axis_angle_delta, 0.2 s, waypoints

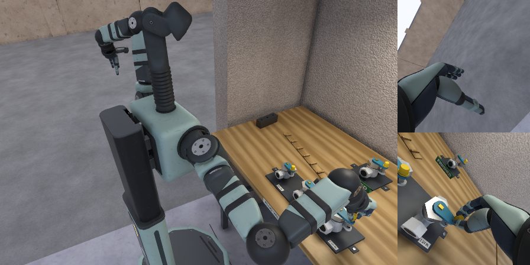R 382 -522 124, 3 -2 -100, 99 -16 3, 6, tips 13 29 104, 20 47 105, 6 48 105, -8 36 47. L 73 630 319, 0 3 -100, -31 -95 -3, 81, tips 13 10 103, 18 -89 104, 3 -89 105, -11 -90 102. Base. Camera -238 -703 810, 41 70 -58, 84 -54 -7

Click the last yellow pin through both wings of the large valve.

right position: 0.0 0.0 -0.9; rotation: 0.86 -0.51 -0.06 0.4; gripper: 0.0; thumb: 0.1 1.4 -0.5; index: -0.1 -0.6 -0.3; middle: 0.0 -0.6 -0.3; ring: 0.0 -0.1 0.1
left position: 0.0 0.0 0.0; rotation: 0.57 -0.82 0.02 0.1
base: 0.0 0.0 0.0
